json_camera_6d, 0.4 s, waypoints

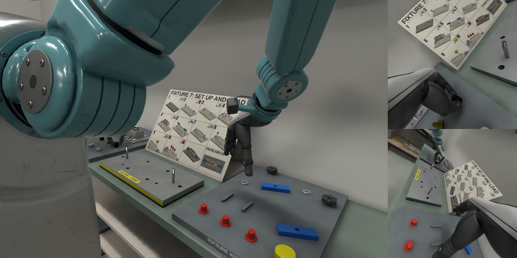R 103 73 524, -4 97 25, -21 -26 94, 96, tips 15 -12 123, 21 106 124, 4 106 125. L -334 58 965, -4 97 25, -84 11 -53, 5, tips 15 -32 124, 16 -60 125, 6 -44 71. Base. Camera 355, 4 -97 -25
{"right": {"position": [0.103, 0.073, 0.524], "rotation": [-0.977, 0.014, -0.212, -0.208, -0.258, 0.943], "gripper": 0.096, "thumb": [0.015, -0.012, 0.123], "index": [0.021, 0.106, 0.124], "middle": [0.004, 0.106, 0.125]}, "left": {"position": [-0.334, 0.058, 0.965], "rotation": [0.540, 0.233, -0.809, -0.841, 0.108, -0.531], "gripper": 0.005, "thumb": [0.015, -0.032, 0.124], "index": [0.016, -0.060, 0.125], "middle": [0.006, -0.044, 0.071]}, "base": [0.000, 0.000, 0.000]}

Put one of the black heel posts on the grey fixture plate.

{"right": {"position": [0.103, 0.072, 0.524], "rotation": [-0.977, 0.014, -0.212, -0.208, -0.258, 0.943], "gripper": 0.096, "thumb": [0.015, -0.012, 0.123], "index": [0.021, 0.106, 0.124], "middle": [0.004, 0.106, 0.125]}, "left": {"position": [-0.323, 0.030, 0.943], "rotation": [0.540, 0.233, -0.809, -0.841, 0.108, -0.531], "gripper": 0.000, "thumb": [0.016, -0.044, 0.120], "index": [0.017, -0.048, 0.121], "middle": [0.006, -0.044, 0.067]}, "base": [0.000, 0.000, 0.000]}
